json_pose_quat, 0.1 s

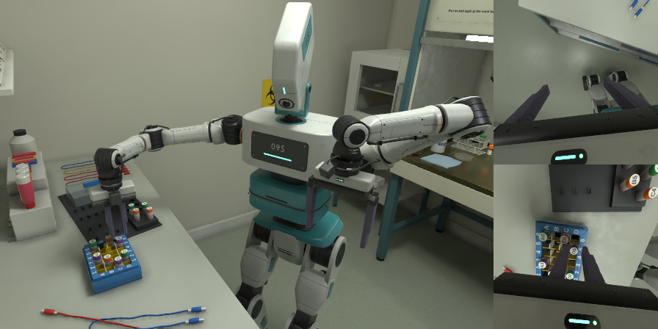R 494 -386 102, 0 0 -100, -90 43 0, 28. L 342 278 279, 0 0 -100, 0 -100 0, 128. Base. Camera 1074 496 781, -76 -50 -41, -56 83 2
{"right": {"position": [0.494, -0.386, 0.102], "rotation": [0.001, -0.534, 0.846, -0.001], "gripper": 0.028}, "left": {"position": [0.342, 0.278, 0.279], "rotation": [0.000, 1.000, 0.000, 0.000], "gripper": 0.128}, "base": [0.000, 0.000, 0.000]}

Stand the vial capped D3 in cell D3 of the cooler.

{"right": {"position": [0.464, -0.413, 0.113], "rotation": [-0.001, -0.545, 0.838, 0.000], "gripper": 0.034}, "left": {"position": [0.342, 0.277, 0.280]}}
